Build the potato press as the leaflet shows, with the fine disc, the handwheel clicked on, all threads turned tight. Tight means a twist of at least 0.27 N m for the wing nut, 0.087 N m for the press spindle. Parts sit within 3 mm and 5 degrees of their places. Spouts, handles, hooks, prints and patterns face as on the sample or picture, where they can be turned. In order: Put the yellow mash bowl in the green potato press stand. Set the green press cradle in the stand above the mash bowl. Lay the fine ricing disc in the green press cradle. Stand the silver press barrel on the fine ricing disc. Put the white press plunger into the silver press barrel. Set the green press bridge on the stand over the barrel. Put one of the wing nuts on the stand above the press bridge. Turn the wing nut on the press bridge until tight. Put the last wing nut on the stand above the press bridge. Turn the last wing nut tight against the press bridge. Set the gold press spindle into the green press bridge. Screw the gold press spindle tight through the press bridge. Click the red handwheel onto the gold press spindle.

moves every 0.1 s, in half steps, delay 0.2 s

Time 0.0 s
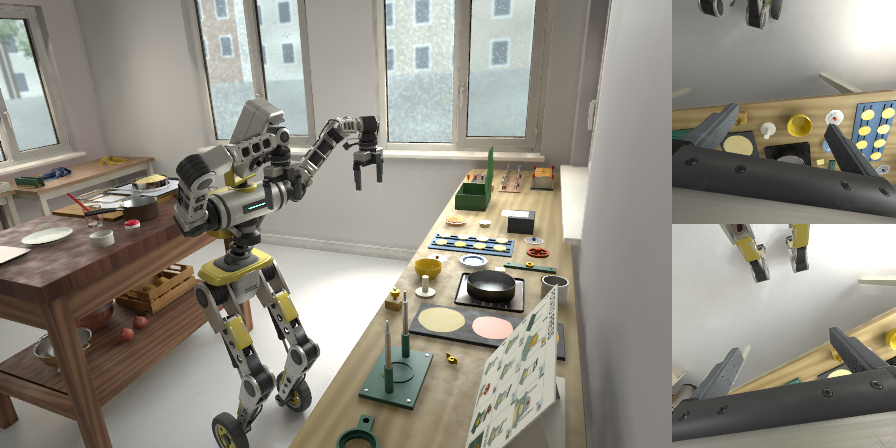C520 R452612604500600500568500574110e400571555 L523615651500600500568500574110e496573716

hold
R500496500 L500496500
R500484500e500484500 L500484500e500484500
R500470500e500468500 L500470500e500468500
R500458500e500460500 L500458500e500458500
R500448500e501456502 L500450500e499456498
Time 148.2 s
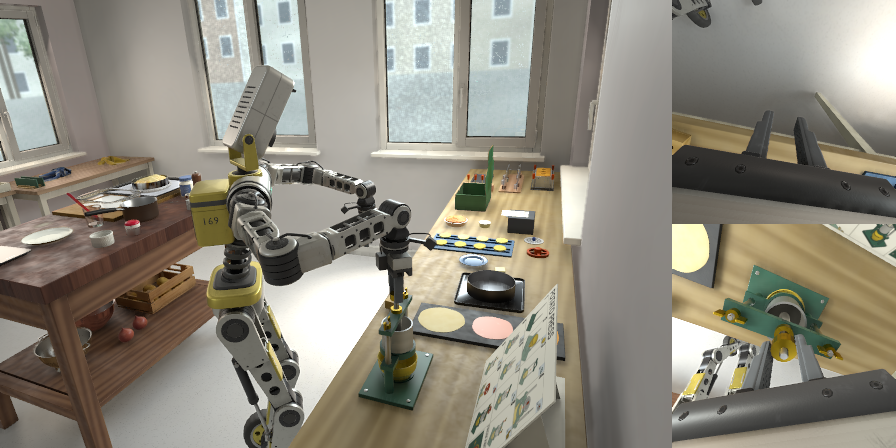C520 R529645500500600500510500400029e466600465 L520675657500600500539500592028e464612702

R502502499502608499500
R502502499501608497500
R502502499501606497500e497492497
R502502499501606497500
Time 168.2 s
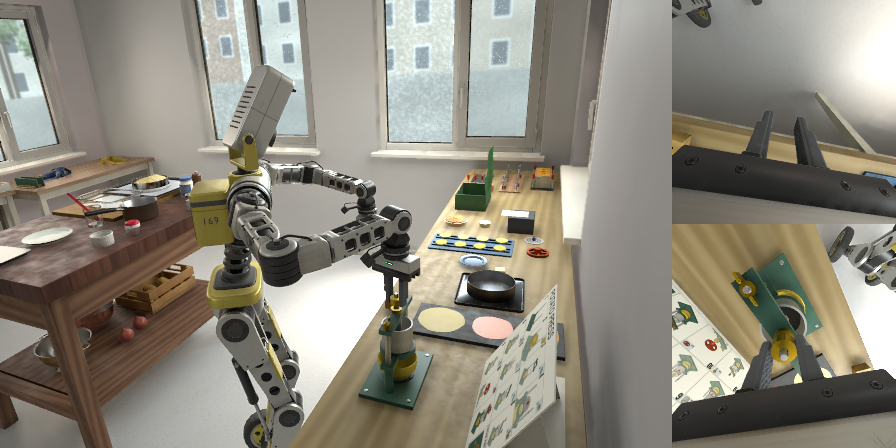C520 R529648500500600500424499565029e466600465 L520675657500600500539500592028e464612702

R500500500499390498500
R500500500499390498500
R500500500499390498500
R500500500500390500500
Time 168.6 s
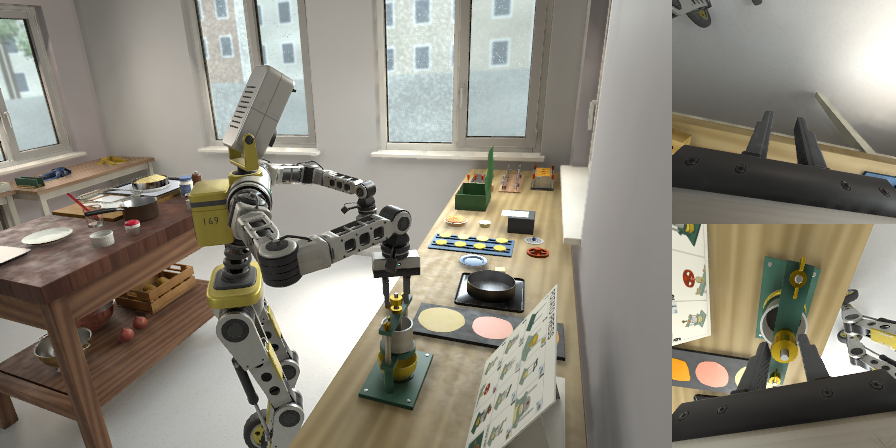C520 R529648500500600500401500488036e466600465 L520675657500600500539500592028e464612702

R500500500500390500500e502492499
R501500502499390498500
R500498500499392498500
R500500500500390500500
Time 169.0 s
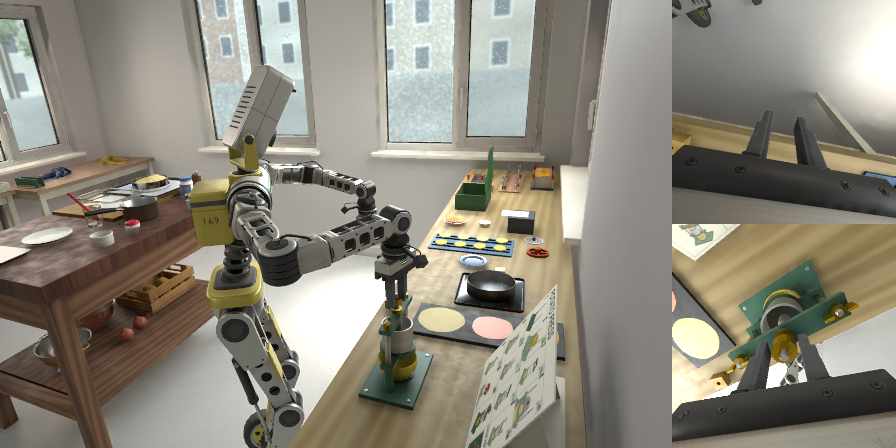C520 R529648500501600501443501418036e466600465 L520675657500600500539500592028e464612702

R500500500500390500500
R500500500497390499500
R500500500497390499500
R500500500500390500500
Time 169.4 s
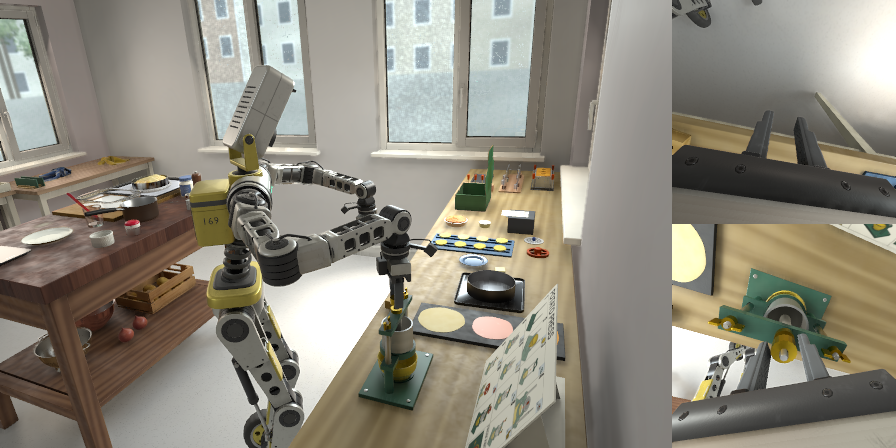C520 R529648500501600501522501403036e466600465 L520675657500600500539500592028e464612702

R500500500500392500500
R500500500500392500500
R500500500500390500500
R500500500499390498500
